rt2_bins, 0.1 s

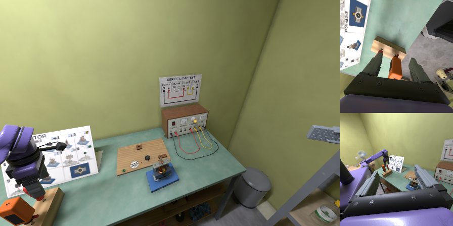R 322 -211 1365, 21 98 -7, 98 -21 1, 94. L 278 545 1061, -10 7 -99, -67 -74 1, 72. Base. Camera 139 20 1511, 85 19 -50, 22 -98 0

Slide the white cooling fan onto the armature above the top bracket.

0 128 128 128 128 128 128 0 143 118 127 128 126 142 63 128 128 128
